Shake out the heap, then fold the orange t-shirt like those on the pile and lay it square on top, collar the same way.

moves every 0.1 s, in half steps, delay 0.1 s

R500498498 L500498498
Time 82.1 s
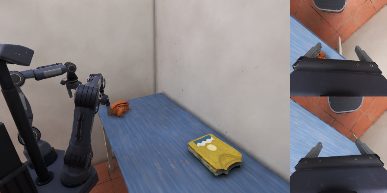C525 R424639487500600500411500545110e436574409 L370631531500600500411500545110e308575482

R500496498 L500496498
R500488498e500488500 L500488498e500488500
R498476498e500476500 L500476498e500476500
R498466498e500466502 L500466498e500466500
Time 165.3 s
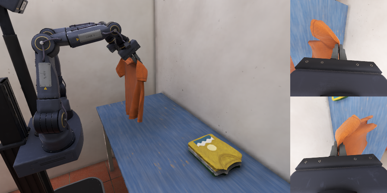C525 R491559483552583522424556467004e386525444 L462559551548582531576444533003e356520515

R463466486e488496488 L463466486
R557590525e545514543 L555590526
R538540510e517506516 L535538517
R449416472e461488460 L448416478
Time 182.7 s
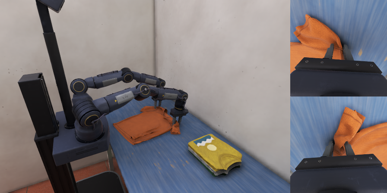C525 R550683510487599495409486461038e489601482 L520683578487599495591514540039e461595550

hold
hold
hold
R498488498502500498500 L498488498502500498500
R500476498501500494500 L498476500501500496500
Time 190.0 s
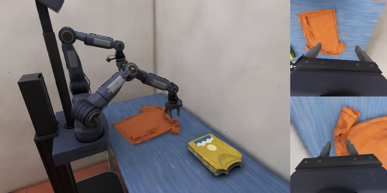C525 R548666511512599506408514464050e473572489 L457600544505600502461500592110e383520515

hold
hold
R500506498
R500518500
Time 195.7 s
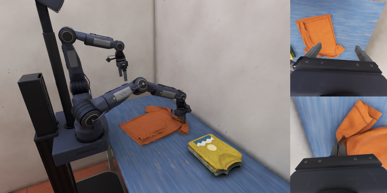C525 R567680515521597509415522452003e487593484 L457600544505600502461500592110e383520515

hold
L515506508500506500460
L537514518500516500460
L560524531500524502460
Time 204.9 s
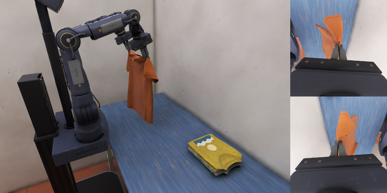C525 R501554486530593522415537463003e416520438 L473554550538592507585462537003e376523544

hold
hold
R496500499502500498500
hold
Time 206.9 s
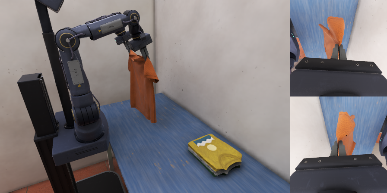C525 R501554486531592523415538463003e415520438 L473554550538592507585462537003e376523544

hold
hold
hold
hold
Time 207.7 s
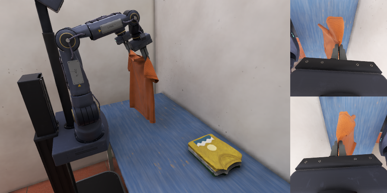C525 R501554486531592523415538463003e415520438 L473554550538592507585462537003e376523544

hold
hold
hold
hold
hold
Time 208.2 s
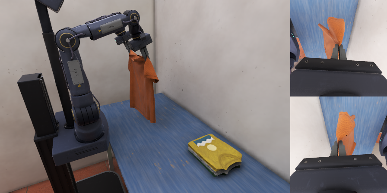C525 R501554486531592523415538463003e415520438 L473554550538592507585462537003e376523544

hold
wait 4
R501498492490504500500 L494498503507498507500
R502498486482506501500 L491500508512494512500
R500500490486504500500 L495500507509496509500
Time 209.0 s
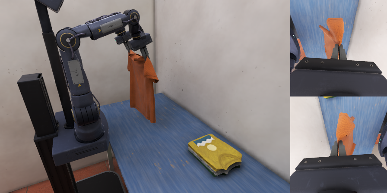C525 R501554485531594516414535463003e416521441 L473554551533594512586465537003e378522542

L496498503505498503500
hold
R497498496
hold
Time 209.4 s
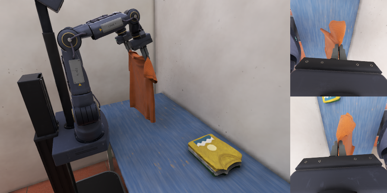C525 R501554484531594514414534462003e416521442 L472554551532594514586465537003e379522541

hold
L500500498
R500498498
hold
hold
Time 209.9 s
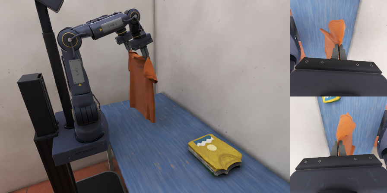C525 R502554484531594514414534462003e416521442 L473555551532594514586465537003e379522541

hold
R550546520e531506542 L552546520e546494468
R585578535 L585578535
R517516503e522494470 L515516508
R404420459e487480342 L407420460
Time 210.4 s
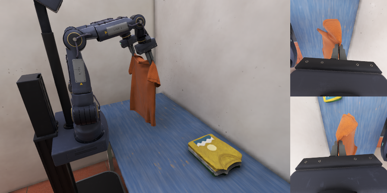C525 R512564489530595513413533463003e422521446 L483565556530594514586467538003e386521537

R400418455e494488359 L398418456
R510512500e526500500 L507512503
R610588545e546506598 L609590547
R591570534e537506565 L588570541
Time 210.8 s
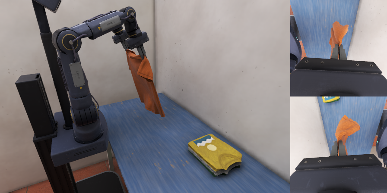C525 R503557485531594514414534462003e425520437 L474558552532594514586465537003e385521537

R473476486e510498438 L474476490
R378400449e505498343 L380400446
R439452471e520500420 L439454473
R578564530 L578568532
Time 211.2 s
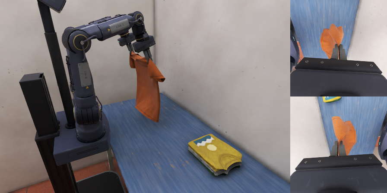C525 R497552483532593515414535462003e429520421 L468552549534593514586464537003e377522542

R608582544 L605584548
R502490498 L499490504
R420428466 L420426466
R432448468 L430448471
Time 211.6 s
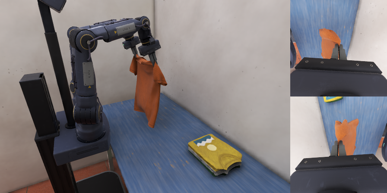C525 R507558486531594514414534463003e430520424 L478558553531594514586466538003e380522540

hold
hold
hold
hold
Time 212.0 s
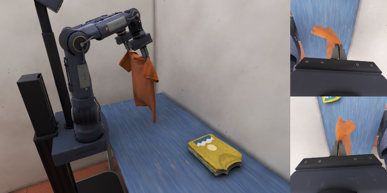C525 R502555484531594514414534462003e429520423 L473555551531594514586466537003e379522540

R493496497 L493496497
R491496497 L493494497
L495496497
R496498499
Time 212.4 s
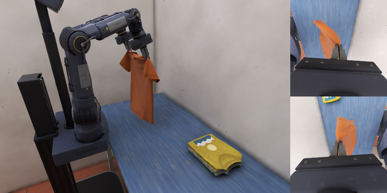C525 R501554484531594514414534462003e429520423 L472554551532594514586465537003e379522540

hold
hold
hold
hold
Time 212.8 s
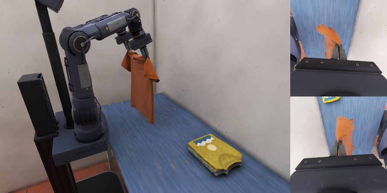C525 R501554484531594514414534462003e429520423 L472554551532594514586465537003e379522540

hold
hold
hold
hold
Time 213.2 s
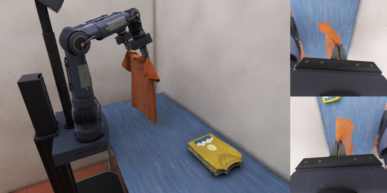C525 R501554484531594514414534462003e429520423 L472554551532594514586465537003e379522540

hold
hold
hold
hold
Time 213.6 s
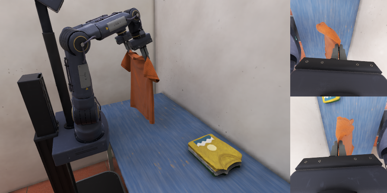C525 R501554484531594514414534462003e429520423 L472554551532594514586465537003e379522540

hold
hold
hold
hold
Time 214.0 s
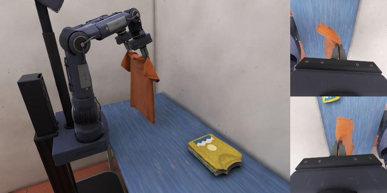C525 R501554484531594514414534462003e429520423 L472554551532594514586465537003e379522540

hold
hold
hold
B496500500
B483501499
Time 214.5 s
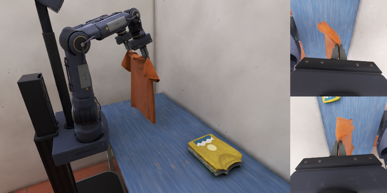C525 R501554484531594514414534462003e429520422 L472554551532594514586465537003e378522540

B469503498
B461504498
B463503498
B476502499
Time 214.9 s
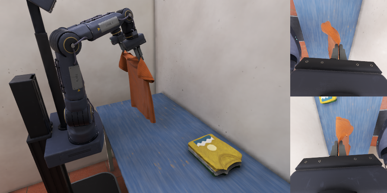C525 R487554479531594514414534463003e415520417 L459554546532594514586465537003e364522536

hold
hold
hold
hold
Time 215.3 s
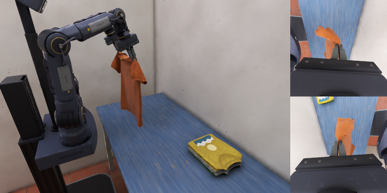C525 R485554478531594513413534463003e413520417 L457555545532594514586466537003e363522535

hold
hold
hold
hold
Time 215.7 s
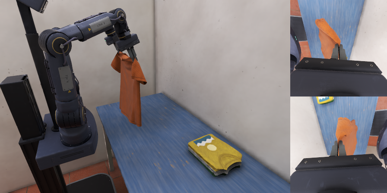C525 R485554478531594513414534463003e413520417 L456554545532594514586465537003e363522535

hold
hold
hold
R487502494500500502500 L487502492500500502500
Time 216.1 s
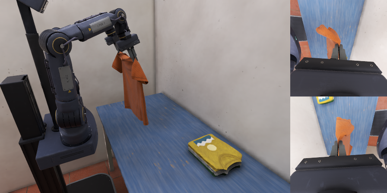C525 R485554478531594513414534463003e413520417 L456554545532594514586465537003e363522535

R476506488498500502500 L473506486499500504500
R460510478497500505500 L458508480497500507500
R452512475495500509500 L452512475497500507500
R449516474495500509500 L447516474497500509500
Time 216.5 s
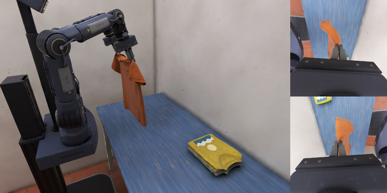C525 R479556475528595512413531462003e413521409 L450556542528595512587469537003e358523539

R449518474495500509500 L447518474496500511500
R450520476497500509500 L447520474496500511500
R450520476497500509500 L448520476495500509500
R448522476495500509500 L448522476495500509500
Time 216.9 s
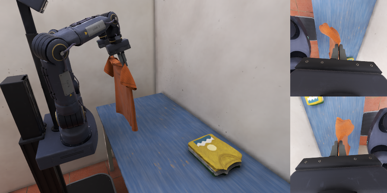C525 R468560470522597510411524462003e417525398 L440561537522597510589476538003e352526546

R450522478495500509500 L448522478496500511500
R450526478495500509500 L450524480498500511500
R452528479495500509500 L452526479497500509500
R452528479495500509500e525520468 L452528479495500509500
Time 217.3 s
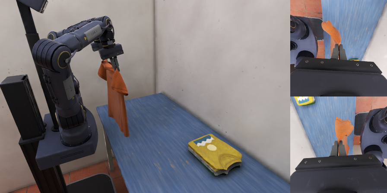C525 R458566465516598507410518461003e422529390 L429566532516598507590482539003e348530552

R452528479495500509500 L452530479495500509500
R461526482497500509500 L461526482497500507500
R474518488499500506500 L472518488497500507500
R487508494 L487508494
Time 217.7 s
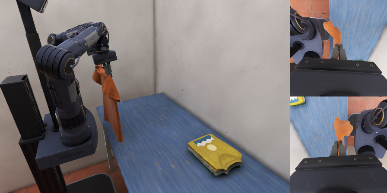C525 R449572461511599505409512461003e426532384 L420572528511599505591488539003e345533556

L496502499
R498500498
hold
hold
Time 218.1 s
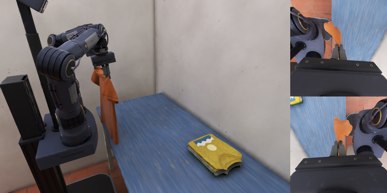C525 R448573461510599505409511461003e427533384 L419573528509599504591490539003e345533556

hold
R500500500 L500500500
R502500502 L502500502
hold
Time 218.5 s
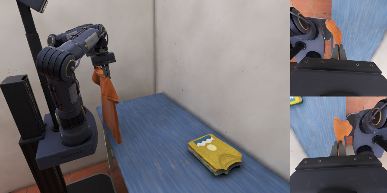C525 R449573461510599505409511461003e426532384 L420573528509599504591490539003e345533556

R500500500
hold
hold
hold
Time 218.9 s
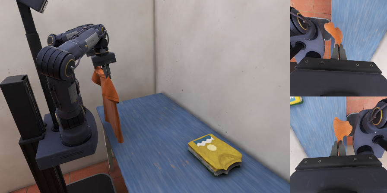C525 R449573461510599505409511461003e426532384 L420573528510599504591490540003e345533556

hold
hold
hold
hold
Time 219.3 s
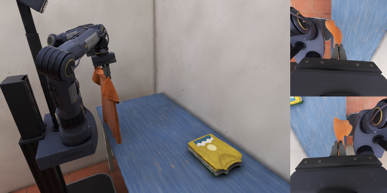C525 R449573461510599505409511461003e426532384 L420573528510599504591490539003e345533556

hold
hold
hold
hold
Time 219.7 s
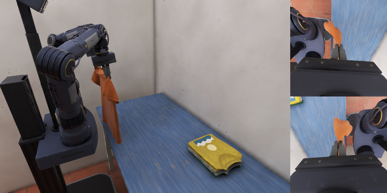C525 R449573461510599505409511461003e426532384 L420573528510599504591490539003e345533556

hold
hold
hold
hold
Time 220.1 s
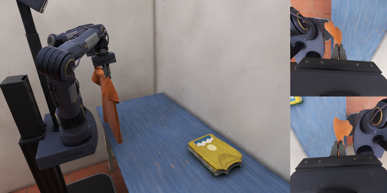C525 R449573461510599505409511461003e426532384 L420573528510599504591490539003e345533556

hold
hold
hold
hold
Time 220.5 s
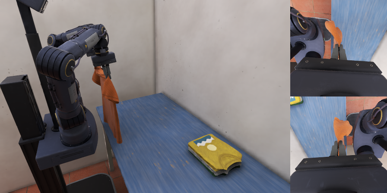C525 R449573461510599505409511461003e426532384 L420573528510599504591490539003e345533556

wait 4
R500500500 L500502500
R511510504498500500500 L509510505
R524520508 L522520511
R537534516498500502500 L539534516500500502500
